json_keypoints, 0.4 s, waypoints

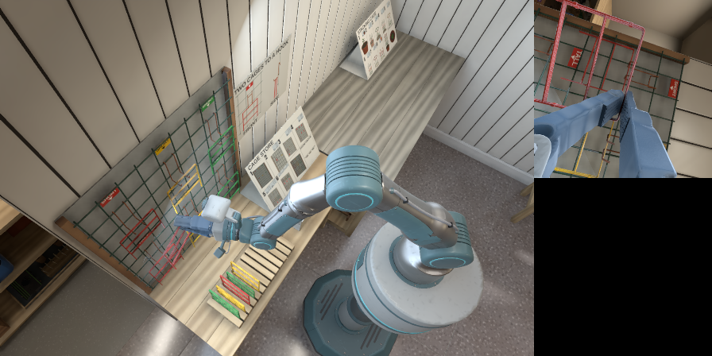R 666 348 538, 90 44 -2, 1 1 100, 2. Base. Camera 254 536 1467, 27 -42 -87, -82 -57 2
{"arm": {"points": [558.8, 294.6, 540.0, 666.2, 347.7, 527.0, 666.5, 348.0, 548.8]}, "base": [0.0, 0.0, 0.000]}

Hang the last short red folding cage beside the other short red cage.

{"arm": {"points": [581.0, 357.7, 569.7, 697.3, 387.0, 559.5, 697.4, 387.0, 579.6]}}
